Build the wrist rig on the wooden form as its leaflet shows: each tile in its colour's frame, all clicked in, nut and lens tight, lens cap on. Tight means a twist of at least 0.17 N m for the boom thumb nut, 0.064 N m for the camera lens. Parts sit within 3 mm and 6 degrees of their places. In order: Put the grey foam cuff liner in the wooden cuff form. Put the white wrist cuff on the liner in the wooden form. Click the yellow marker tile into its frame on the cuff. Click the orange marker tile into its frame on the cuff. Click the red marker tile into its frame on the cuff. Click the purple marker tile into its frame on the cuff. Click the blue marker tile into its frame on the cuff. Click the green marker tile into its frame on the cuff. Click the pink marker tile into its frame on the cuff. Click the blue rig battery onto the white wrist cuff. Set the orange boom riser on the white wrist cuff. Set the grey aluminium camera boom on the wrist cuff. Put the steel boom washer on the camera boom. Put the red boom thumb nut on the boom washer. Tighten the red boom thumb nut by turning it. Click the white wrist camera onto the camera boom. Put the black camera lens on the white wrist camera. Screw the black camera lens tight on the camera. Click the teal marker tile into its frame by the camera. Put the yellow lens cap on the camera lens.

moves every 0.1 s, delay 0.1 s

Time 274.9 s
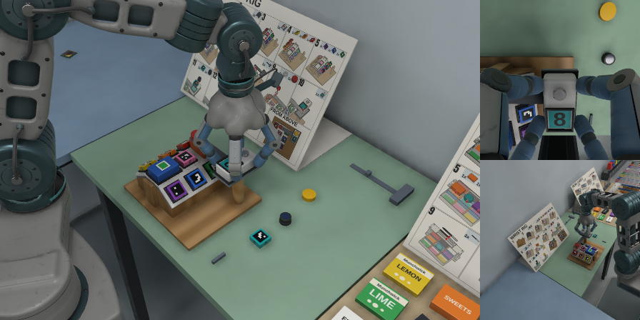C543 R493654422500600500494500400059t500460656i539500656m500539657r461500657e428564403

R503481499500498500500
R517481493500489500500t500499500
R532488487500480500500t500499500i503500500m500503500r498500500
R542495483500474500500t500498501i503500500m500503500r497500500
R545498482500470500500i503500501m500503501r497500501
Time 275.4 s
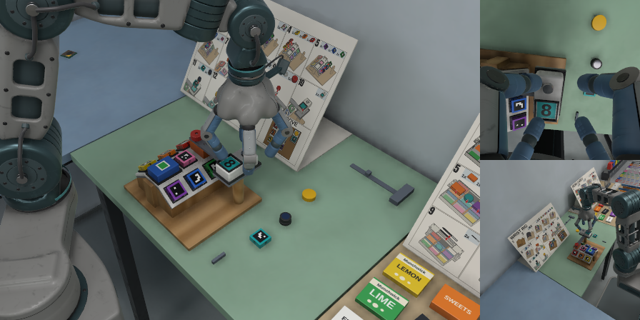C543 R500647419500600500510500400067t500457656i543500656m500543657r457500657e432564402

R546500482500468500500t500498501i502500501
R543501482500467500500
R529502486500464499500m500501500
R511505491500462499500e509506499
R494519498500463499500
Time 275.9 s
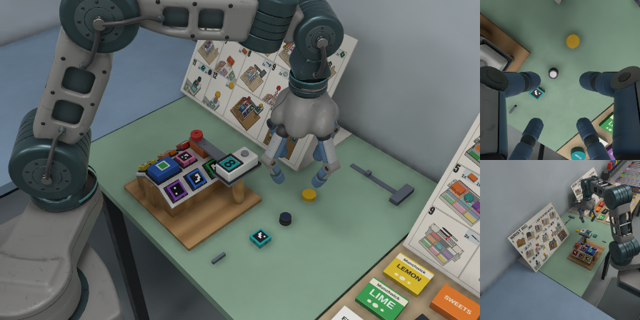C543 R522647410499600500565500424073t500454657i546500657m500546658r454500658e452568401

R485536502500465500500
R486545503500468500500
R491545502500472500500
R494536501500481499500
R497526500500491499500
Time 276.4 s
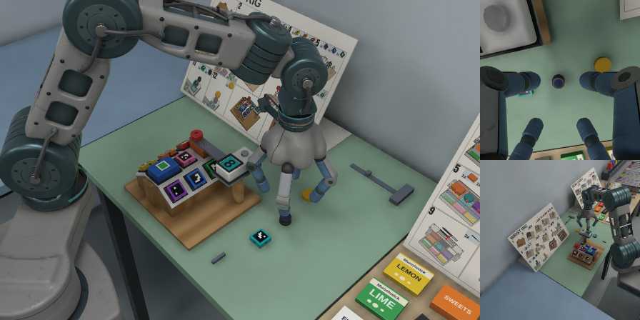C543 R517665410499600500597501478073t500454657i546500657m500546657r454500658e452570402

R499513500500497500500
R500504501
hold
hold
R500508499t500505500i494500500m500494500r506500500
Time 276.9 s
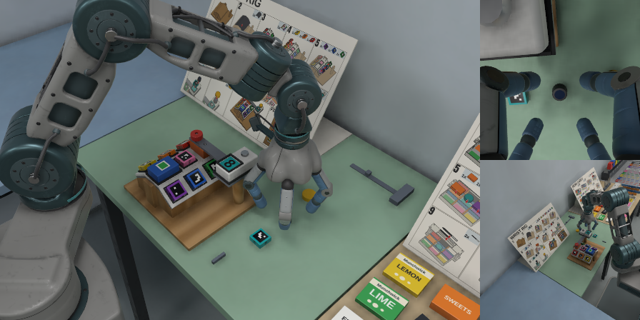C543 R516672410500600500599500486073t500454657i546500657m500546657r454500658e454572402

R500516499t500511500i488500500m500488500r512500500
R500518499t500511500i488500500m500488500r512500500
R500514500t500511500i488500500m500488500r512500500
R500508500500500499500t500501500i497500499m500496499r504500499
Rt500509497i486500495m500485495r515500495
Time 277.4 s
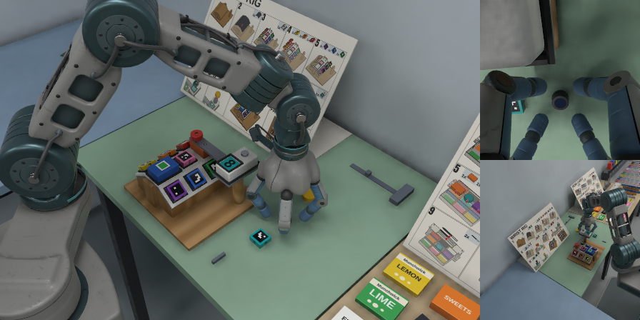C543 R516679410500600500599500486049t500466657i534500657m500534658r466500658e457574402

Rt500504500i496500500m500495500r505500500
Rt500503501i498500501m500498501
Rt500501501i502500502m500502502
R500500500t500504499i493500498m500493498r507500498
Rt500508500i492500500m500492500r508500500
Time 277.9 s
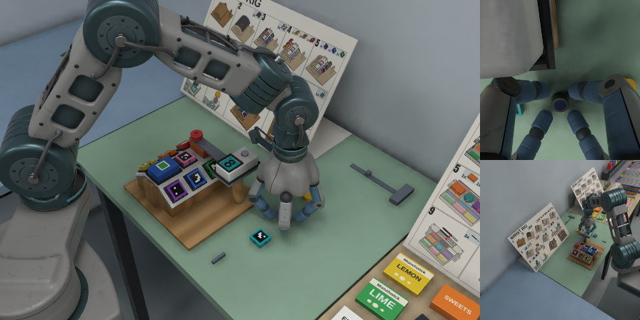C543 R516679410500600500599500486036t500472657i528500657m500527657r473500657e457574402

Rt500510501i490500501m500490501r511500501
Rt500509501i492500501m500492501r508500501
Rt500504501i497500501m500497501r504500501
Rt500502499i498500499m500497499r503500498
Rt500505496i492500495m500491495r509500494
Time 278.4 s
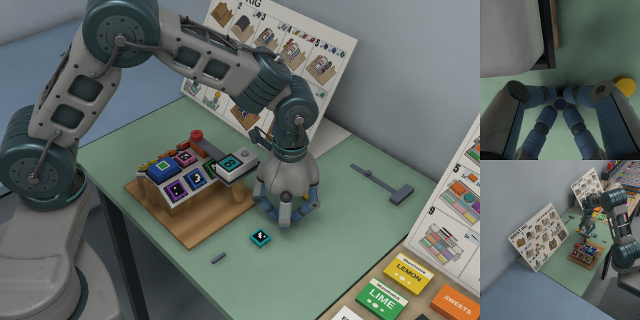C543 R516679410501600500599499486019t500481659i520500658m500519658r482500659e456574402

Rt500509494i486500492m500486492r515500491
Rt500510495i485500492m500485492r516500492
Rt500509496
hold
hold
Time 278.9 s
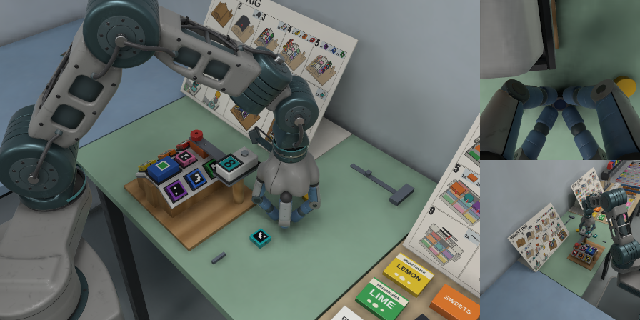C543 R516680410500600500599500486017t500482657i518500657m500518657r483500657e457574402

R500490500
R500480500500497500500
R498470502500485500500
R496464504500472500500
R494461505499464501500
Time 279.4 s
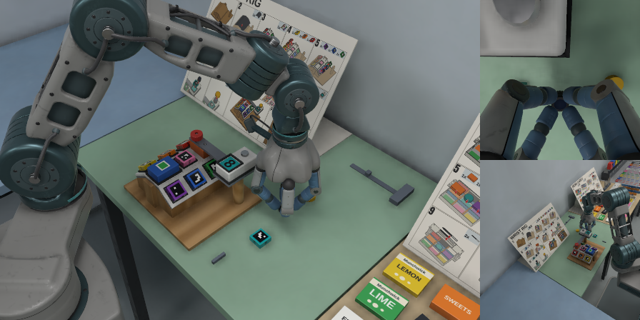C543 R516670411501600500600499501017t500482657i518500657m500518657r483500657e453571402

R494462505499460501500
R494463505500459501500
R493463505500459501500
R492465507500459501500
R490469509500459501500
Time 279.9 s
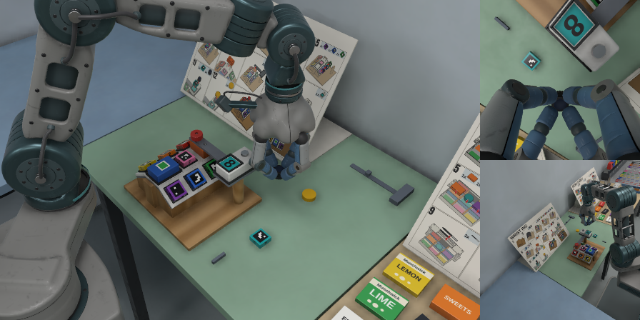C543 R512649413501600500572500569017t500482657i518500657m500518657r483500657e444565402

R485476511500459501500e484498502
R481482514500459500500
R476490519500459500500
R475498521499462500500
R480506516499471500500
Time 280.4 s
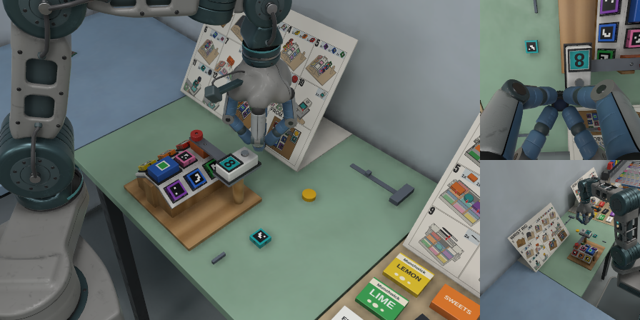C543 R502639421500600500504500600017t500482657i518500657m500518657r483500657e434563402

R486511510500482500500
R494509505500492501500
R498503501500498501500
R500500500
hold
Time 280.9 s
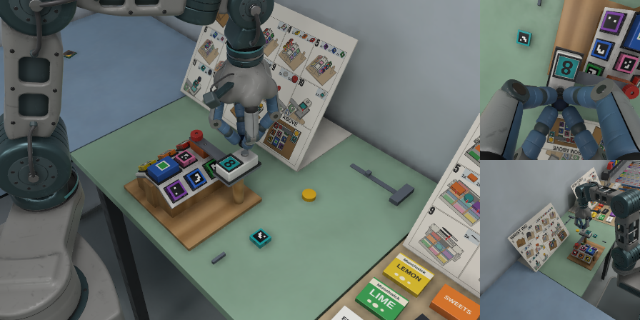C543 R497642425500600500480500598017t500482657i518500657m500518657r483500657e430563403

hold
hold
R500507500501500499500
R500513500
R500512500
R500508500t500508497m500485492
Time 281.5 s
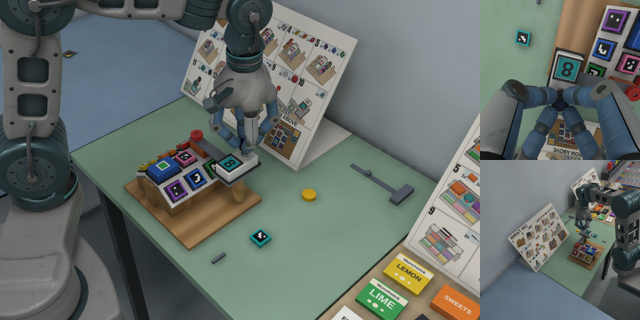C543 R497645425500600500481500598017t500482657i518500657m500518657r483500657e430563403

R500506500
R500505500
R500504500
R500502500
hold
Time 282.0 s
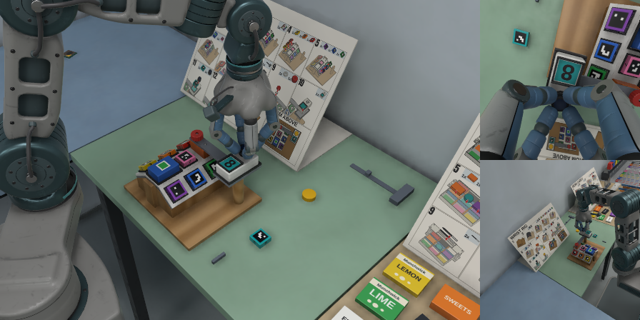C543 R497648425501600501481500598017t500482657i518500657m500517657r483500657e431563403

hold
R500502500500516500500
R500502500500534500500
R500502500500546500500
R501502500501553500500
R500502500501556500500
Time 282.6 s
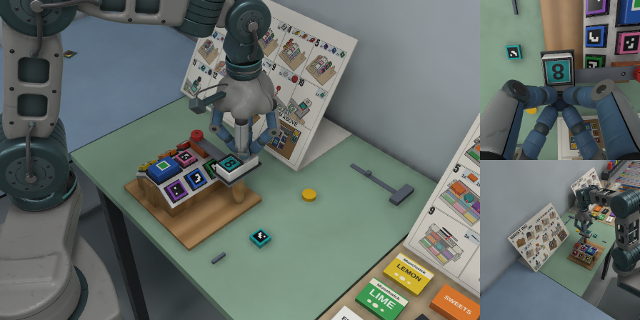C543 R497648425501600500522499597017t500482657i518500657m500517657r483500657e431563403

R500502500501557501500
R500502500500557501500
R500502499500557500500
R500502499501557500500
R500502499501557500500
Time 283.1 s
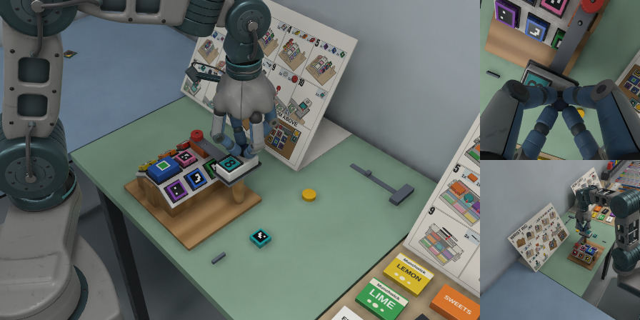C543 R497648425501600500596499529017t500482657i518500657m500517657r483500657e431563403

R500502500500557501500
R500502500500557501500e500504502
R500502500501556500500
R500502500501556500500
R500502500500557500500
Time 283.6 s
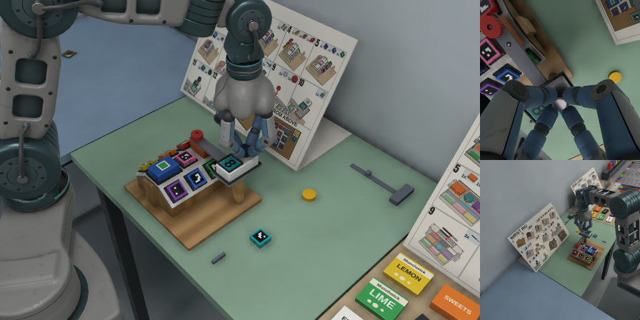C543 R497648425500600499580499439017t500482657i518500657m500517657r483500657e431564404

R500502500500557500500
R500502500500557500500
R500502500501557500500
R500502500501557500500
R500502500500556500500
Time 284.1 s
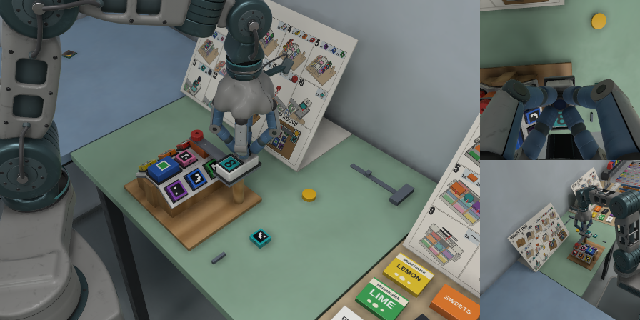C543 R497648425500600500477500403017t500482657i518500657m500517657r483500657e431564404

R500502500500550500500
R500502500500541500500
R500502500500524500500
hold
hold
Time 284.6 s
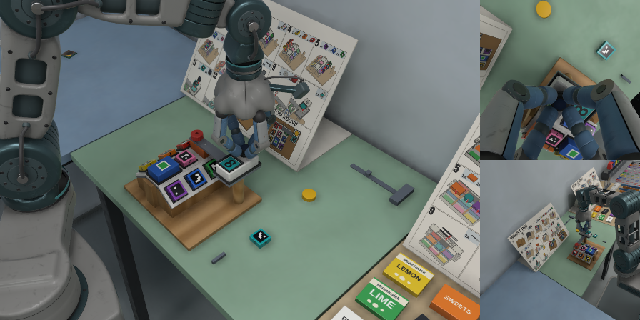C543 R497648425500600500415500448017t500482657i518500657m500517657r483500657e431564404

hold
R500500500t500504498i493500497m500492497r507500497
R501499499500501500500t500499500i501500500m500499500r499500500
Rt500498500i502500500m500502500r498500500
Rt500496500i504500500m500504500r496500500
R501498500t500493500i507500500m500507500r493500500
R500497500500497500500i505500500m500507500r492500500
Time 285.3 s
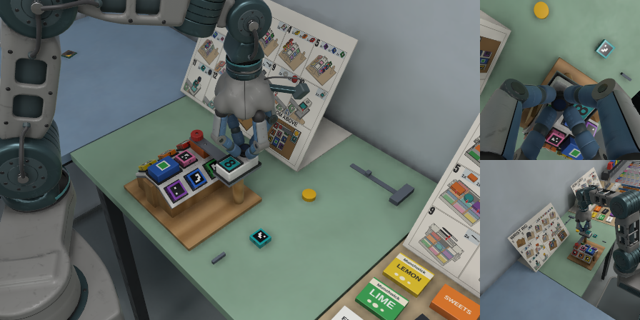C543 R497648425500600500414500449022t500479657i521500657m500520657r480500658e431564404

R500497500500484500500r495500500
R500499500500469500500t500499500i501500500
R500500500500456500500e500504501
R500500500500449500500
R499500500500446500500
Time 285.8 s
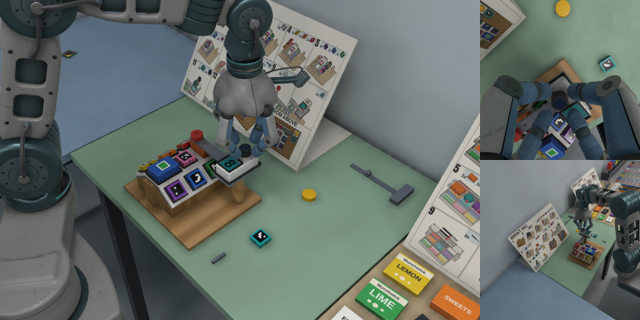C543 R497647425500600500442500419034t500473658i526500657m500527657r473500658e430564404

R501501500500445500500
R501501500499445500500
R499500500500445499500
R499499500500446500500
R500499499500446500500
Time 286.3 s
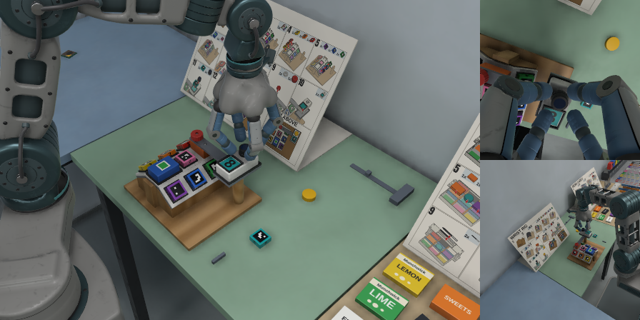C543 R497647425501600500539500408035t500473658i526500657m500527657r473500658e430564404

R501500500500445500500
R500501500499445500500
R500500500499446500500
R500500500500446500500
R500500500500445500500
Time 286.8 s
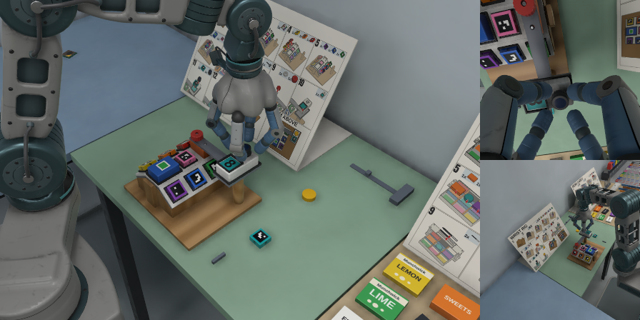C543 R497647425500600500599500485035t500473658i526500657m500527657r473500658e431563403

R500500500500445500500e499502501
R500500500499446500500
R499500500499446500500
R501500500500445500500
R501500500500445500500
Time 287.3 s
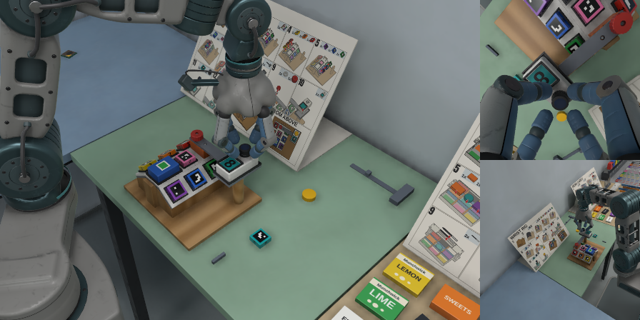C543 R497647425500600500564500577035t500473658i526500657m500527657r473500658e431563404

R500500500500446499500
R500500500499446499500
R500500500499445500500
R500500500500446500500
R500501499500453500500
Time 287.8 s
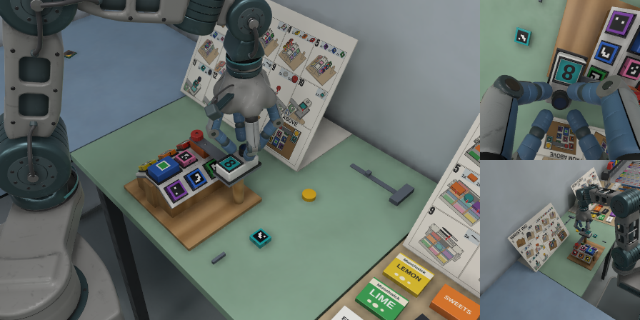C543 R497647425500600500467500594035t500473658i526500657m500527657r473500658e431563403

R500503500499461500500
R500503500500477500500
R500501500500492500500
hold
hold
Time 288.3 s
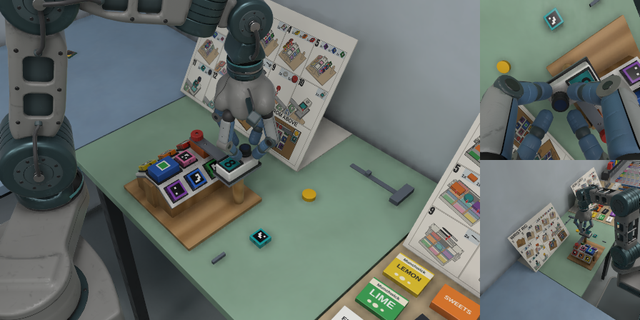C543 R497648425500600500421500561035t500473658i526500657m500527657r473500658e431562403

Rt500506500i495500501m500494500r506500500
R499500500t500512500i489500501m500488500r512500500
Rt500502499i498500499m500497499r503500499
Rt500505498i492500497m500492497r509500497
R500501500t500508496i488500494m500488494r513500494
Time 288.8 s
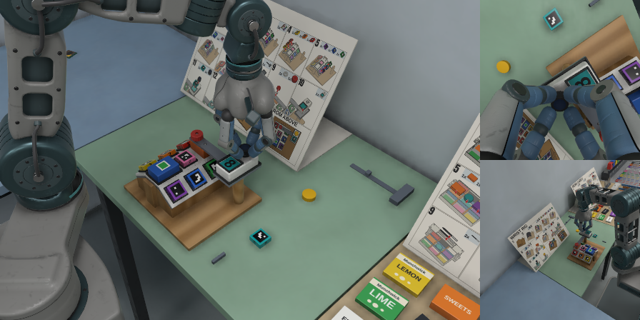C543 R497648425500600500421500561021t500481658i520500658m500520658r480500658e431562403

R500501500500503500500r514500494
R500501500500516500500t500507497i489500495m500489495r512500494
R500501500500531500500i489500494r513500493e499504502
R500501500500544500500t500508496i488500494m500488494
R500501500500552500500i487500493m500487494r514500493
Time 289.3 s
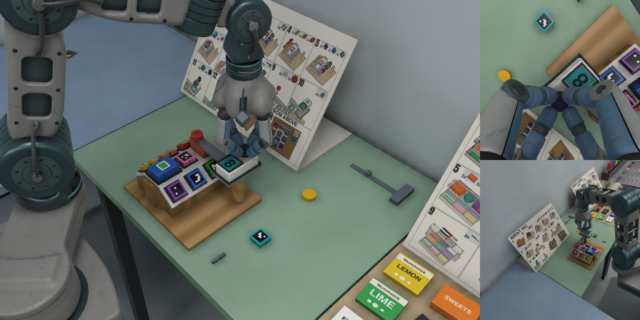C543 R497648425500600500438500578017t500482656i518500656m500518656r482500657e431563403

R500501500500554500500
R500501500500554500500
R500501500501555500500
R500501500501555500500
R500501500500555501500
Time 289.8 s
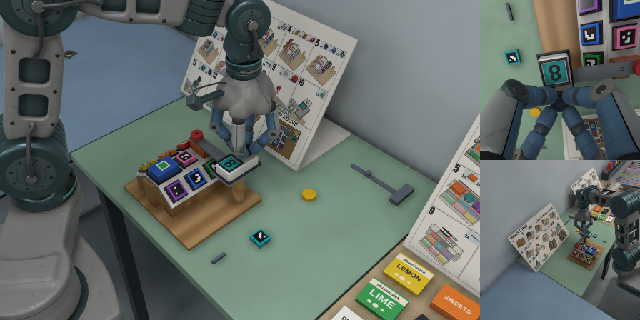C543 R497648425501600500532500595017t500482656i518500656m500518656r482500657e431563403

R500501500500555501500
R500501500500554500500
R499501500501554500500
R499501500501555500500
R500501500500555500500
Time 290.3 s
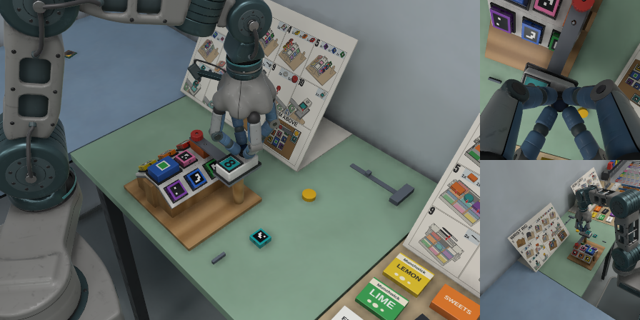C543 R497648425500600500598500522017t500482656i517500656m500518656r482500657e431563404

R500501500500555500500
R499501500500554500500
R499501500501554500500
R499501500501555500500e498504501
R500501500500555500500
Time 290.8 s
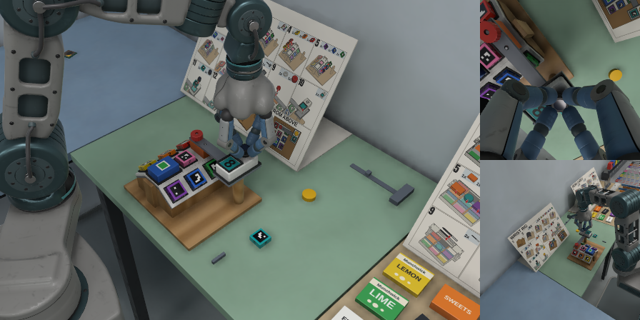C543 R497648425500600500569500428017t500482656i518500656m500518656r482500657e431563404

R499501500500555500500
R500501500500554500500
R500501500500554500500
R500501500500555500500
R500501500500554500500
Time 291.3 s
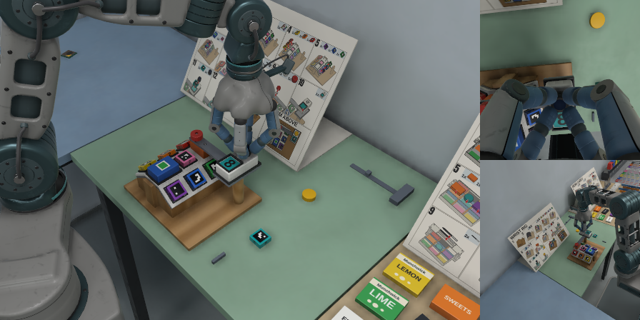C543 R497648425500600500474500403017t500482656i518500656m500518656r482500657e431564404

R500501500500548500500
R500501500500539500500
R500501500500523500500
hold
hold
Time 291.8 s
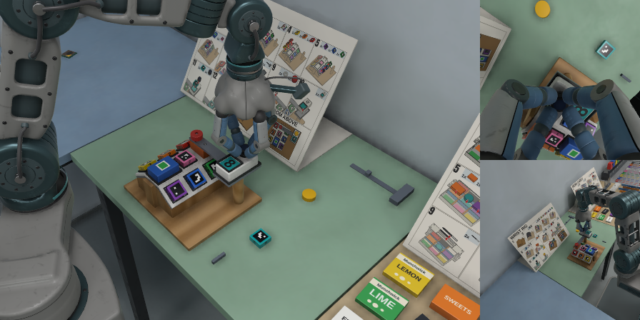C543 R497648425500600500414500449017t500482656i518500656m500518656r482500657e431564404

hold
R500500500t500504498i494500497m500493497r507500497
Rt500499500i501500500m500499500r501500500
R500500500t500498500i502500500m500502500r498500500
R500499500t500496500i504500500m500504500r496500500
R500498500t500495500i506500500m500507500r494500500
R500497500500497500500t500495500m500507500r494500500
R500498500500484500500t500496501i504500501
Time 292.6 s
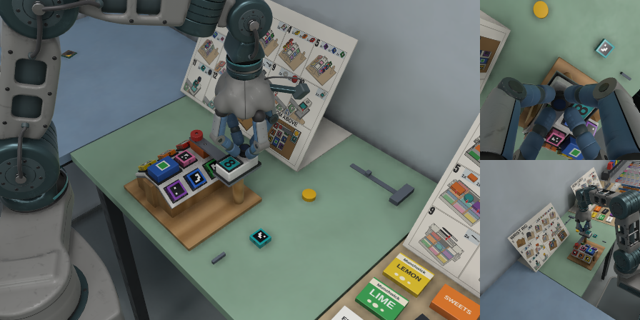C543 R497648425500600500414500449025t500478657i522500656m500522657r478500657e431564404

R500499500500469500500m500502501
R500500500500456500500
R500500500500449500500i501500500
R501500500500446500500e499502500
R500500500500445500500
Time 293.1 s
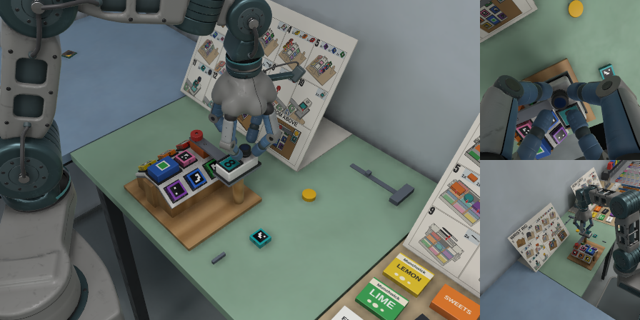C543 R497647425500600500459500409034t500474657i526500657m500526658r474500657e430564404

R500500500500445500500
R501500499500446500500
R500500500500446500500
R499500500500445500500
R500500500500445500500
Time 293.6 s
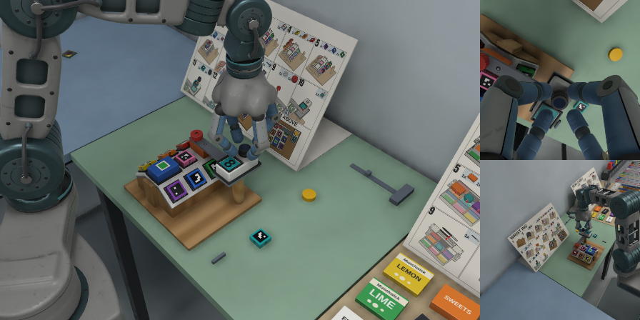C543 R497647425500600500557500418034t500474657i526500657m500526658r474500657e430564404

R501500500500445500500
R500500500499446500500
R500500500499446500500e500502502
R500500500500445501500
R500500500500445501500
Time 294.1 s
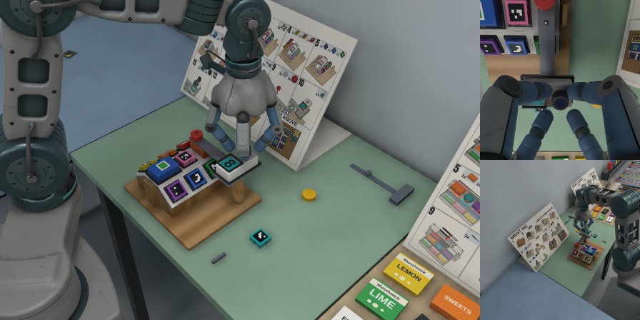C543 R497647425501600500600499506034t500474657i526500657m500526658r474500657e430563404

R501500499500446500500
R500500500500446500500
R499499500500445499500
R500500500499445500500
R500500500499445500500
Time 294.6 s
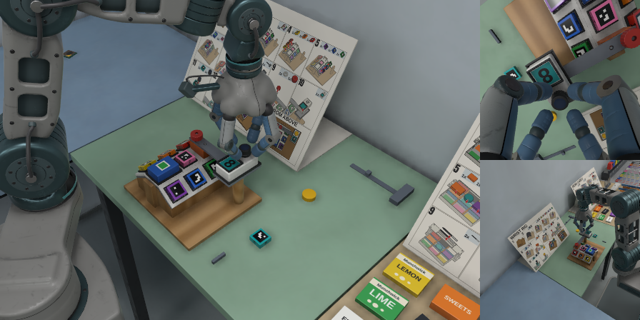C543 R497647425500600501547499588034t500474657i526500657m500526658r474500657e431563403

R501500500500446500500
R500500500500446500500e499502501
R500500500500447500500
R499502500500452500500
R501503500500461500500
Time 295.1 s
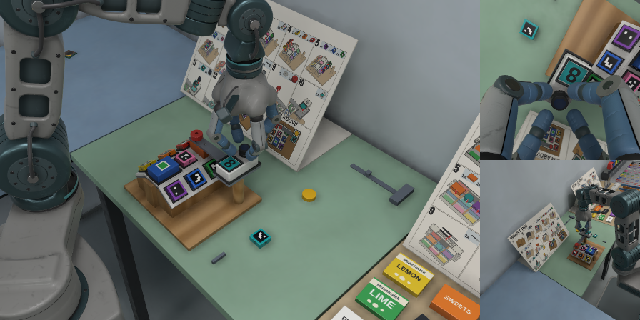C543 R497647425500600500449500586034t500474657i526500657m500526658r474500657e431563403

R501502500500477499500
hold
R499500500500499500500
hold
Rt500506500i495500500m500493500r505500500
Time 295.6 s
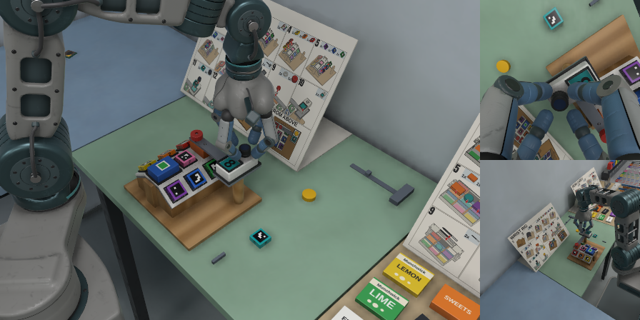C543 R497648425500600500421500561034t500474657i526500657m500526658r474500657e431563403

Rt500512500i489500500m500488500r511500500
R500500499t500509500i491500500m500492500r509500500
R501500499499500500500t500504498i494500498m500494497r506500498
R500500499t500505496i492500495m500489494r508500495
Rt500508494i487500492m500484490r513500492
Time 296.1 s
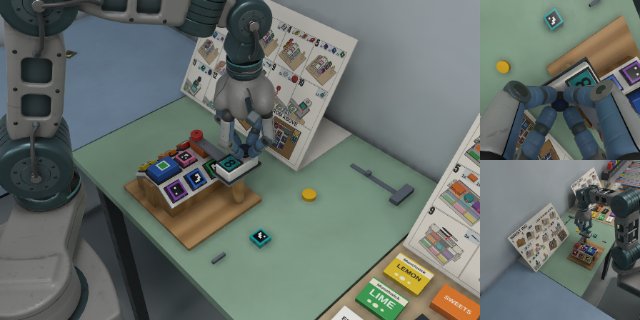C543 R497648425500600500421500561019t500481658i519500658m500519658r481500658e431563403

R500500499500503500500m500485492
R500500500500516500500t500508496i489500494m500486493r511500494
R500500500500531500500m500487493
R500500500500544500500
R500499500500551500500
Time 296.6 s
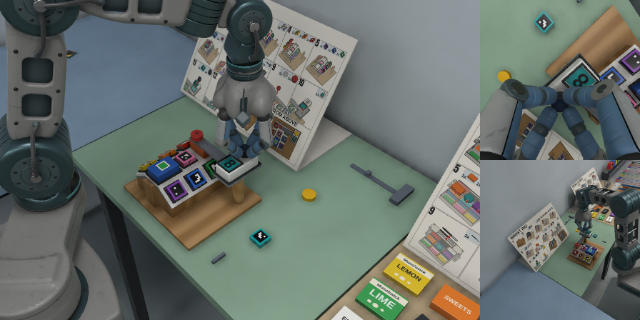C543 R497649425500600499438500578017t500482656i518500656m500518657r482500656e431563403

R500499500500554500500
R500500500500555500500
R500500500500555500500
R500499500500555500500
R500499500500554500500
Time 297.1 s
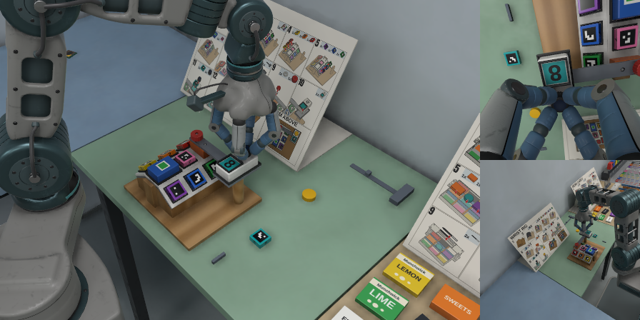C543 R497649425500600500532500595017t500482656i518500656m500518657r482500656e431563403

R500500500500554500500
R500500499500555500500
R500499499500555500500
R500499499500555500500e497503501
R500500500500555500500
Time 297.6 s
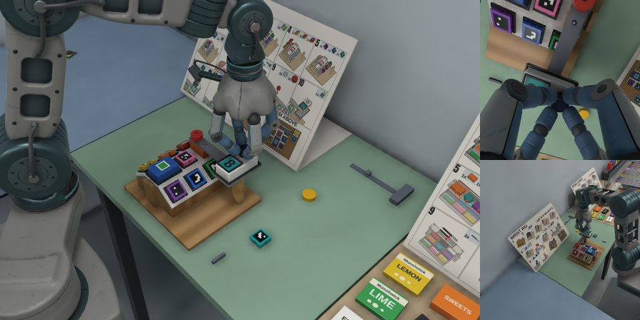C543 R497649425500600500598501522017t500482656i518500656m500518657r482500656e431563403

R500499500500555499500
R500500500500554500500
R500499500500554500500
R500499500500555500500
R500500500500555499500
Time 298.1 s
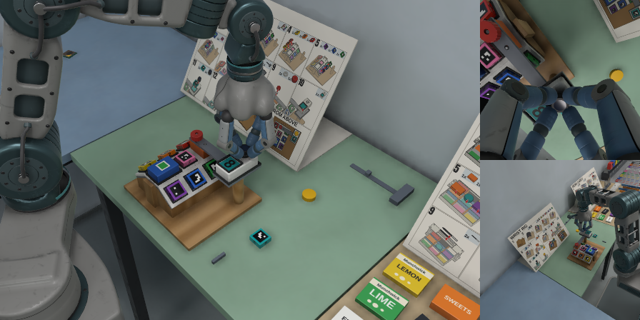C543 R497649425499600500569500428017t500482656i518500656m500518657r482500656e431564404

R500499500500555499500
R500499500500554500500
R500500500500554500500
R500500499500555500500
R500499500500554500500
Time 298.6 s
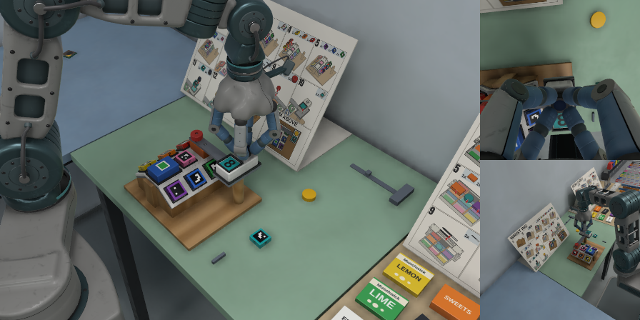C543 R497649425500600500475500403017t500482656i518500656m500518657r482500656e431564404

R500499500500548500500
R500499500500539500500
R500499500500523500500
hold
hold
